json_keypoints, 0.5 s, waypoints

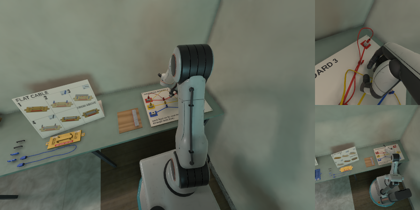R 630 -211 847, 10 2 -100, 25 -97 0, 10, tips 25 44 154, 25 89 156, 9 62 105, -14 57 93, -31 56 84. Base. Camera 13 135 1580, 59 -18 -79, -29 -96 0
{"arm": {"points": [618.3, -213.5, 966.0, 626.1, -196.6, 846.5, 633.7, -225.4, 846.6], "thumb": [24.6, 44.3, 154.3], "index": [24.7, 89.2, 156.5], "middle": [9.3, 61.6, 104.8], "ring": [-13.8, 56.6, 93.5], "little": [-30.5, 55.7, 84.1]}, "base": [0.0, 0.0, 0.000]}

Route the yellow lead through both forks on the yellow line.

{"arm": {"points": [625.5, -205.4, 963.5, 635.1, -189.1, 844.0, 640.6, -218.3, 844.2], "thumb": [24.7, 43.7, 154.3], "index": [25.1, 89.5, 156.1], "middle": [9.2, 62.2, 105.8], "ring": [-13.8, 56.7, 94.3], "little": [-30.1, 55.6, 84.4]}}
